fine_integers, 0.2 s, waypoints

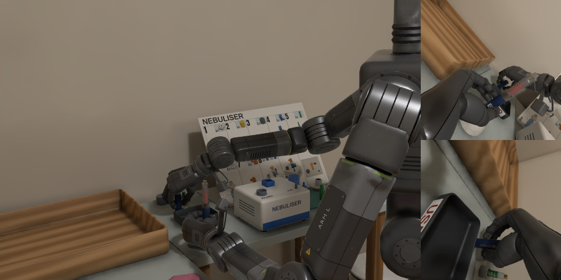R 633 -202 43, 39 -39 -83, 75 66 4, 17, tips 14 27 125, 24 59 126, 6 59 125, -10 44 56, -22 42 51. L 479 -57 72, 16 -98 -10, -99 -16 0, 14, tips 15 -31 124, 24 -60 126, 6 -60 125, -10 -43 56, -22 -42 51. Base. Camera -38 1088 600, 38 -89 -25, -92 -38 -5
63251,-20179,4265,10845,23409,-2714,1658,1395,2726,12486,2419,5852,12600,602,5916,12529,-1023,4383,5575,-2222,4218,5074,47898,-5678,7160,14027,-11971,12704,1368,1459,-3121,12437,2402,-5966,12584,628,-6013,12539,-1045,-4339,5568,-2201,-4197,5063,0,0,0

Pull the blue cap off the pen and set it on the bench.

63272,-20205,4226,10839,23414,-2714,2062,1395,2526,12486,2419,6152,12600,602,6216,12529,-1081,4357,5486,-2183,4214,5097,47874,-5667,6840,14075,-12008,12660,40,1351,-4723,11937,2227,-5074,12275,592,-5324,12246,-1024,-4302,5603,-2218,-4189,5115,-1,0,0
